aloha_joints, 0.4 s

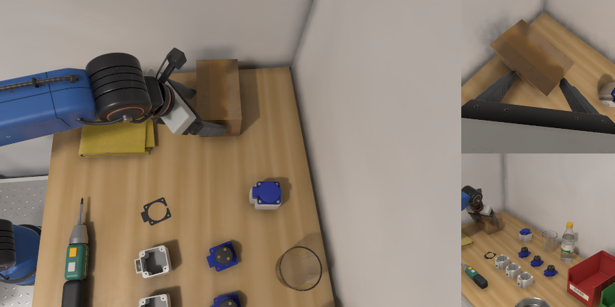R joints -14 3 90 12 55 -23, 950 141 63, 47 29 -83, 53 -85 1, 110. Camera 955 -235 725, 6 37 -93, 100 -9 3
[-0.236, 0.053, 1.572, 0.212, 0.960, -0.403, 0.86]

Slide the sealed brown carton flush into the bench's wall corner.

[-0.239, 0.181, 1.423, 0.211, 0.959, -0.390, 0.86]
